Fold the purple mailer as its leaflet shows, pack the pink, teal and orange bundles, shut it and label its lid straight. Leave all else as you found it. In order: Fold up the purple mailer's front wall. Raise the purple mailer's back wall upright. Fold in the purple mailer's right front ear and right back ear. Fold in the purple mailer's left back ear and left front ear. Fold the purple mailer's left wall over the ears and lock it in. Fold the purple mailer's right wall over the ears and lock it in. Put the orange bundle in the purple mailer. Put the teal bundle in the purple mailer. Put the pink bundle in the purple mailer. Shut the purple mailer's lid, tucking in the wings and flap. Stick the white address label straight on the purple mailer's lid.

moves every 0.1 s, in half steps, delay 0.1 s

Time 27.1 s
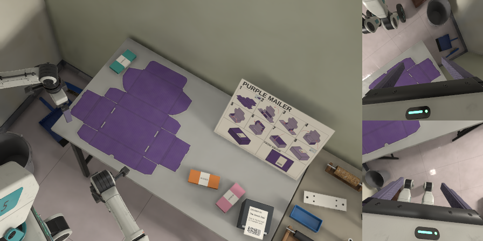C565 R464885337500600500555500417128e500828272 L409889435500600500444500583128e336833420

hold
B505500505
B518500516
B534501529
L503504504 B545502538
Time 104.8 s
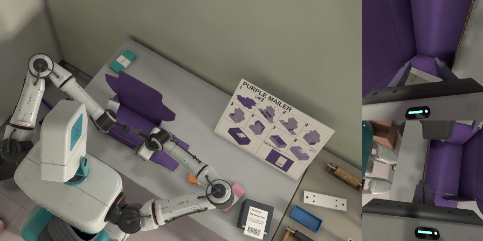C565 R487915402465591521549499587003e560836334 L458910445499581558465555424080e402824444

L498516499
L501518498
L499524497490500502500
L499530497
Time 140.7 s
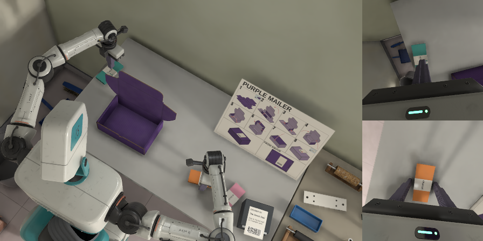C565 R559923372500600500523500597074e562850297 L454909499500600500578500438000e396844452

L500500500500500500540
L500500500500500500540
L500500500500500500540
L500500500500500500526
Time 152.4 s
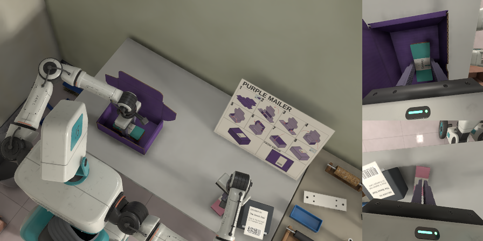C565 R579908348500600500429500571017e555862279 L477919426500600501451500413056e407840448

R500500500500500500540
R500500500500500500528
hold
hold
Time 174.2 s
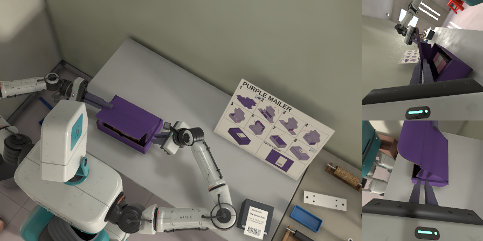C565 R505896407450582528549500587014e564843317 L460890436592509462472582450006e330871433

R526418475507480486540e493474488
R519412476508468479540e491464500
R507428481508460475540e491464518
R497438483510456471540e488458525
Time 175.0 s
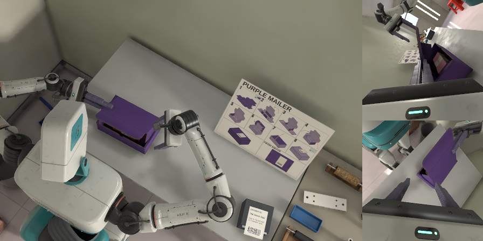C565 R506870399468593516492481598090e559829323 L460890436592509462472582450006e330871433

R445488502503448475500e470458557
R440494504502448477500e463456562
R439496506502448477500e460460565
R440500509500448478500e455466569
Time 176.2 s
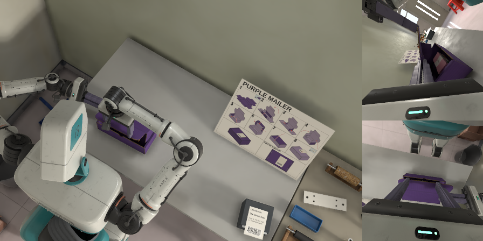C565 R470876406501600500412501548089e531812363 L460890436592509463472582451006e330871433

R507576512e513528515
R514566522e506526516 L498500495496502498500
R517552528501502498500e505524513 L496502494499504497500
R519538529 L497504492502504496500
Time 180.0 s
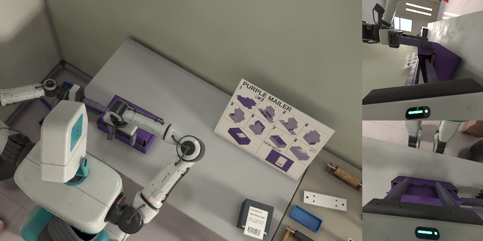C565 R472905410501600501412500548090e534825370 L457897434592512462478595477020e327879428

L486506511524522547500
L489504508524522547500
R503514499 L492504507526520548500
R504504495 L494504504527520551500
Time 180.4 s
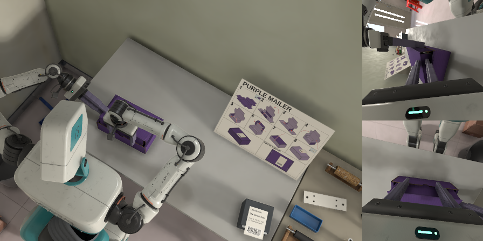C565 R472905410501600501412500548090e534825370 L454898435575548454446584498020e335874436

R510492489497504501500 L496502505527520551500
R525470481499510502500 L496502503527520551500
R540454473500518504500 L497502501528520552500e607442545
R566458465499532506500 L498506499529518550500
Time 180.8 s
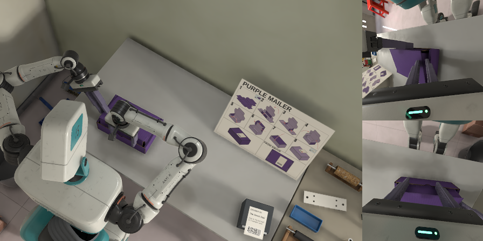C565 R474902408500600501414500551090e537825367 L453898436542580458420555523020e355868449

R587468462500546509500e566498405 L499508497528516547500
R599474461500554509500e566504392 L500510496529516545500e601446511
R599474461499556511500e558516390 L500510496529514541500e588436498
R597474460497554510500e546524391 L501516494529508527500e558440495
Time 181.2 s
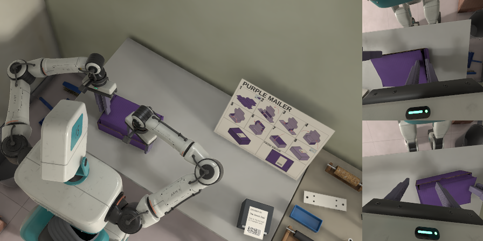C565 R492894400494600502434494575090e551824347 L452899436504597476411514542020e378855454

R594476461498552508500e535526397 L503520495528504511500e529452492
R584478465498546508500e524526409 L503522495523502502500e510466494
R572482471499538506500 L500522496519502498500e502482496
R557486479498530504500 L500522496512502495500e496500500
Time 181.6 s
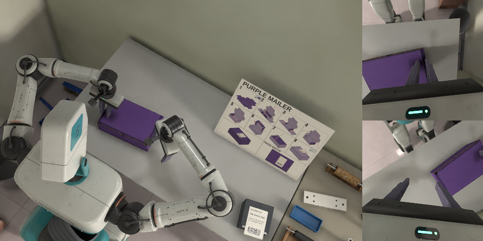C565 R513888392487599506469491595090e560830324 L453902436490599497412492546020e386843453

R541490484499522502500 L502518496506500496500e495504502
R524494492499514502500 L500510500502500496500
R513498495500508500500 L497504501499500497500
L492490503496498494500
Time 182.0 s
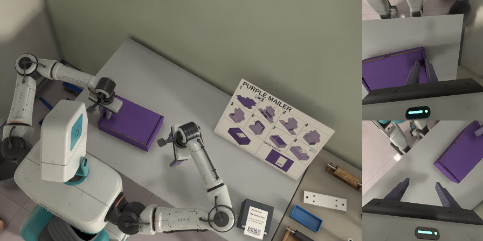C565 R522886388485599508487490599090e561834315 L453905435493600505412492546020e385843453

R502500501 L482472509494492490500
L466454524491476487500
L451446536488458483500
L440442542486446482500
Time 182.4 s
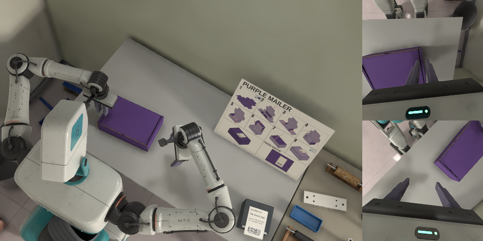C565 R523886388485599508489490599090e561834314 L449899438500600500408500538020e376842453

L443448539487448485500
L466470524493470492500
L490490506497490496500
hold
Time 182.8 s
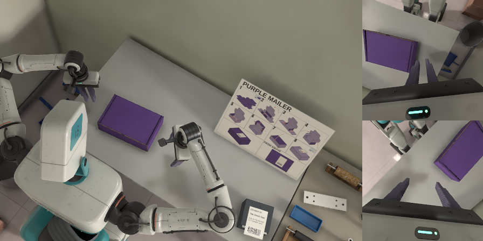C565 R523886388485599508489490599090e561834314 L437889445513599494401513505020e357843449

hold
B498500500
B490500500
B475500500
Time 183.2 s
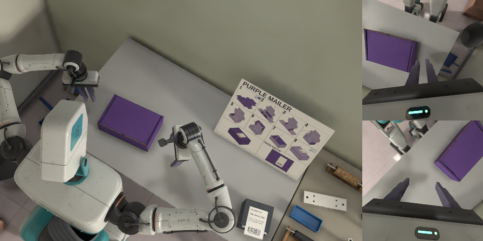C565 R523886387485599508489490599090e561834314 L437889445513599494401513504020e357843449

B460500500
B451500500
B450500500
B456500500
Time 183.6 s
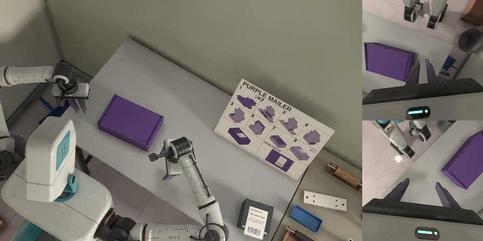C565 R514886371485599508489490599090e553834300 L428888429513599494401513504020e349843435

B469500500
B485500500
hold
hold
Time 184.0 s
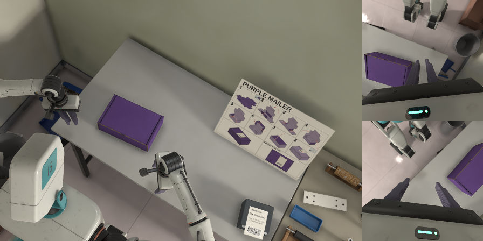C565 R508886361486599508489490599090e546834287 L423888419513599494401513504020e342843422

hold
hold
hold
R540496468515506496460
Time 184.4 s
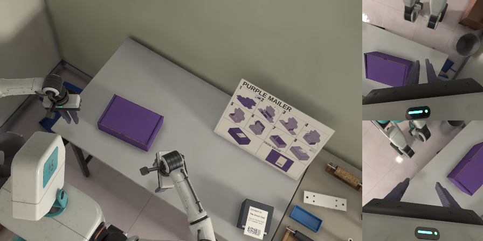C565 R508886362485599508489490599090e546834288 L423888419513599494401513504020e342843423

R579494438529514492460
R594492426534516490460
R593492427534516490500
R591494427531516491500
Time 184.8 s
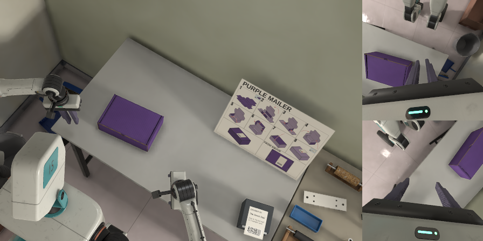C565 R525884349493595530497469595079e545849266 L423888419513599494401513504020e342843423

R593494427531516491460e441616411
R593496427532516489478e430612428
R592498429532516489500e427602444
R595500428531516491500e428592461
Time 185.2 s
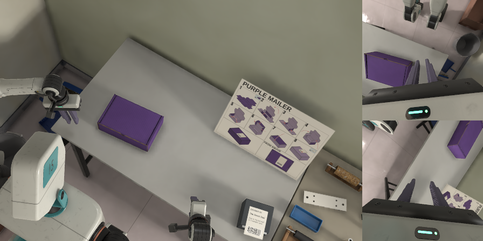C565 R545883333504584554505446584050e532874244 L423888419513599494401513504020e342843423

R597504429533514492500e432582476
R597508429535514492500e437572487
R595510428534514494500e450562498
R595512428532514493500e463550507
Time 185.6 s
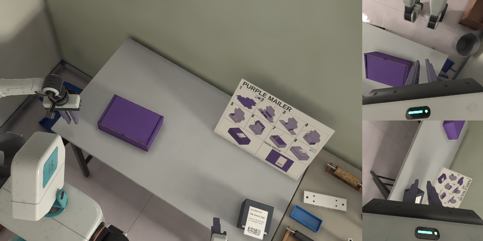C565 R566884317514567573510425566028e517893238 L423888419513599494401513504020e342843423

R596514431532514493500e474540512
R596522440529512494500e490528515
R594534452525510494500e502516514
R592552476515506496500e510494503
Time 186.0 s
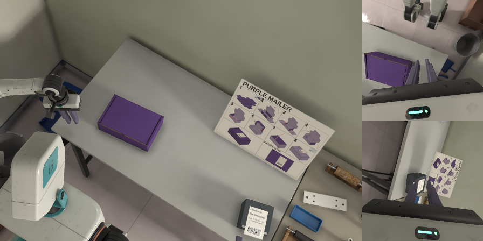C565 R587889303523547585512412545028e511902240 L423888419513599494401513504020e342843423

R584564496505504498500e521484503
R552544503
R519514502
hold
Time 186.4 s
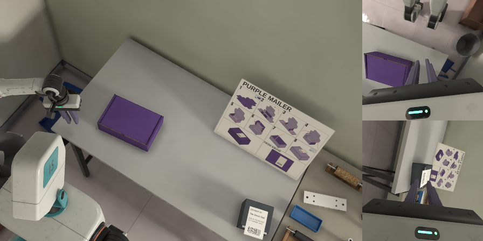C565 R601899302525542587512409540028e515900242 L423888419513599494401513504020e342843423

hold
hold
hold
R505514513
R508526529
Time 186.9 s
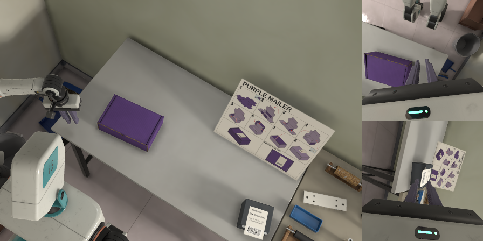C565 R601899302526542587512409541028e515900242 L423888419513599494401513504020e342843423

R509526531e500502500
R508518529e499492493
R507508528e502492496
R507504526
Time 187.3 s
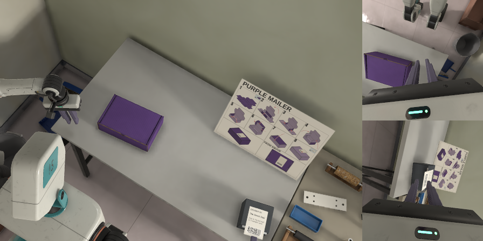C565 R603904308526542587512409541028e515900242 L423888419513599494401513504020e342843423

R508502524
R507502521
R503500512
R500500504
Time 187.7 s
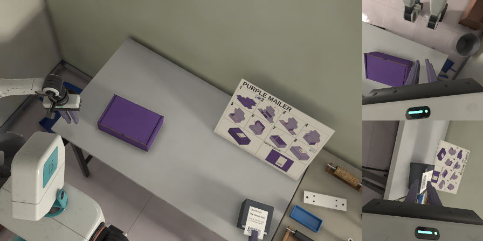C565 R605905314526543587512409541028e517900243 L423888419513599494401513504020e342843423

hold
hold
R500500500500500500472 L500500500500500500493
hold
hold
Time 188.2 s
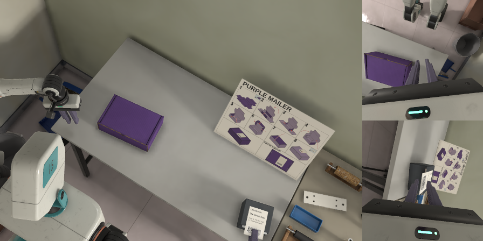C565 R605905314526543587512410541028e517900243 L423888419513599494401513504020e342843423

hold
hold
hold
R499516497 L513500515497486501500
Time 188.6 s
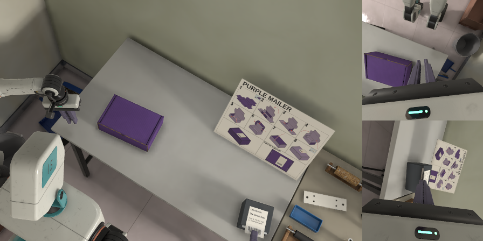C565 R605902315526540588511409539000e517899243 L423888419513599494401513504013e342843423

R499512497495500502500 L530496539495462502500
R500508496 L543496554492446503500
R499502493 L546494560492442503500
R497496488 L546496560492442503500
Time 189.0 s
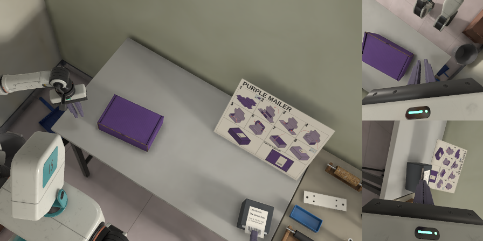C565 R605902315526541588512409539000e517900243 L429888428513599493404511473013e347842424

R494490479 L545496559492440503500
R491482473 L545494559492440503500
R492478476 L545494559493442501500
R493470477 L542496556495446502500e547486499
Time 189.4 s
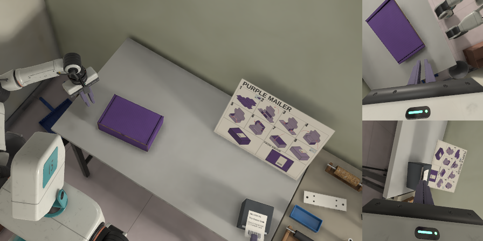C565 R603900310526542587512409540000e517898242 L439887442514599492426505433013e359841426

R492458476 L535496551495454502500e546486498
R486452484 L529496541496462500500
R479452497497500501500 L522500528497470501500
R464460518494500504500 L515500519499482502500
